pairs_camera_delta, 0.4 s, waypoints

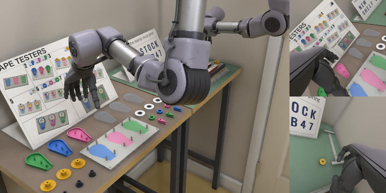R 267 -207 1574, 5 88 47, -19 -46 87, 23, tips 16 20 109, 23 73 110, 5 43 74, -11 40 66, -27 38 59. L -173 13 1044, 15 91 38, 53 25 -81, 96, tips 15 12 123, 26 -105 124, 5 -106 125, -16 -106 122, -40 -102 103. Base. Camera 708, -2 -86 -51

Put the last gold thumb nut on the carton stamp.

R: position x=-37 y=+8 z=+33 rotation rx=+0.7 ry=-35.3 rz=-18.3 grip=-1 thumb thumb_x=+0 thumb_y=+0 thumb_z=+0 index index_x=+1 index_y=+1 index_z=+0 middle middle_x=+0 middle_y=+0 middle_z=-1 ring ring_x=+0 ring_y=+0 ring_z=+0 little little_x=+0 little_y=+0 little_z=-1 | L: position x=+0 y=+0 z=+0 | base forward=+0 left=+0 turn_left=+0.0
